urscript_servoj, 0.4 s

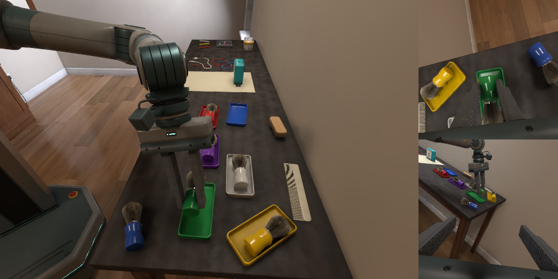R joints 39 24 -22 112 -102 68 -37, 640 -16 195, 31 90 -31, 94 -25 23, 128. L joints 68 57 -60 84 -105 76 -27, 735 457 75, 38 -13 -92, -72 -67 -20, 33. Torso joints 631. Camera 938 327 439, -57 50 -65, 66 75 -1
servoj([0.6867, 0.4121, -0.3894, 1.9468, -1.7773, 1.1808, -0.6404]) # right
rq_move(0) # right
servoj([1.1842, 0.9998, -1.0405, 1.4628, -1.8293, 1.3330, -0.4719]) # left
rq_move(190) # left
set_torso([0.631])

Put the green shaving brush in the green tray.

servoj([0.6868, 0.4118, -0.3895, 1.9459, -1.7770, 1.1807, -0.6411]) # right
servoj([1.1573, 0.9934, -1.0455, 1.4399, -1.8368, 1.2973, -0.4888]) # left
rq_move(254) # left
